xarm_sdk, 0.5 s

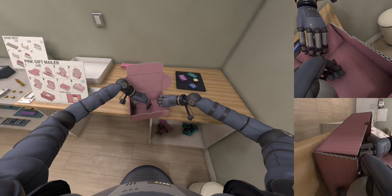R 561 -120 838, 71 12 -69, -21 98 -5, 18, tips 16 34 123, 21 69 125, 4 65 124, -12 64 122, -28 66 109. L 529 35 817, 1 -1 -100, 4 100 -1, 68, tips 16 -2 124, 20 -85 125, 4 -85 125, -12 -88 122, -27 -90 109. Base. Head 0 49. Camera 125 1 1374, 66 0 -75, 0 -100 0
right.set_servo_cartesian([561.0, -119.8, 838.1, -176.0, 46.1, -164.9])
right.set_gripper_position(157)
right.move_thumb(15.7, 33.8, 122.6)
right.move_index(21.1, 68.5, 124.7)
right.move_middle(3.8, 64.6, 124.0)
right.move_ring(-12.3, 63.6, 121.9)
right.move_little(-27.9, 65.6, 108.9)
left.set_servo_cartesian([529.1, 35.0, 816.6, -179.7, 0.8, 177.4])
left.set_gripper_position(598)
left.move_thumb(15.9, -2.4, 124.2)
left.move_index(19.6, -84.9, 124.9)
left.move_middle(4.2, -85.1, 124.7)
left.move_ring(-12.4, -87.9, 121.8)
left.move_little(-27.3, -89.6, 109.1)
base.move(0.0, 0.0, 0.0)
head.move(-0.1, 48.6)

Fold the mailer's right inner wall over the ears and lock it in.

right.set_servo_cartesian([565.1, -124.2, 842.4, -175.2, 46.6, -164.3])
right.set_gripper_position(18)
right.move_thumb(17.1, 53.7, 115.2)
right.move_index(20.7, 49.4, 119.5)
right.move_middle(4.3, 59.0, 122.3)
right.move_ring(-12.3, 62.2, 121.9)
right.move_little(-27.9, 64.1, 108.9)
left.set_servo_cartesian([525.8, 36.5, 798.5, -180.4, 0.0, 177.0])
left.set_gripper_position(570)
left.move_thumb(15.5, -7.3, 124.7)
left.move_index(21.0, -86.9, 125.9)
left.move_middle(4.2, -87.3, 125.6)
left.move_ring(-12.5, -87.8, 121.8)
left.move_little(-27.6, -90.5, 108.8)
